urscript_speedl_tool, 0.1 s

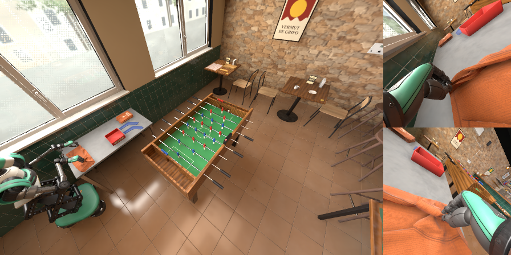R -1440 1378 764, 28 94 17, 81 -33 49, 0, tips 14 39 125, 22 52 126, 2 50 125, -13 47 121, -28 49 109. L -1680 1400 1002, 20 94 26, -55 33 -77, 0, tips 18 -45 123, 20 -58 126, 4 -52 124, -13 -49 121, -27 -51 109. Base. Camera 1436, -4 74 67, 100 6 0

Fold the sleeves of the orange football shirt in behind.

speedl(in_tool([-0.008, -0.029, 0.029, -0.09, -0.03, 0.10]), a=5) # right
rq_move(255) # right
set_thumb([0.000, 0.000, 0.000]) # right
set_index([0.000, 0.000, 0.000]) # right
set_middle([0.000, 0.000, 0.000]) # right
set_ring([0.000, 0.000, 0.000]) # right
set_little([0.000, 0.000, 0.000]) # right
speedl(in_tool([0.001, 0.011, 0.011, 0.08, -0.02, 0.02]), a=5) # left
rq_move(255) # left
set_thumb([0.000, 0.000, 0.000]) # left
set_index([0.000, 0.000, 0.000]) # left
set_middle([0.000, 0.000, 0.000]) # left
set_ring([0.000, 0.000, 0.000]) # left
set_little([0.000, 0.000, 0.000]) # left
set_base([0.000, 0.000, 0.00])
